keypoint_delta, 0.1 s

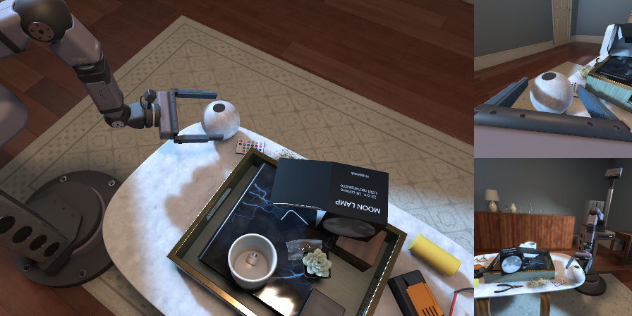R -74 764 589, 93 30 21, 15 20 -97, 128. Camera 1287, -1 86 50, 100 1 0

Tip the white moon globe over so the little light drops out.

R501458496490535499481534498
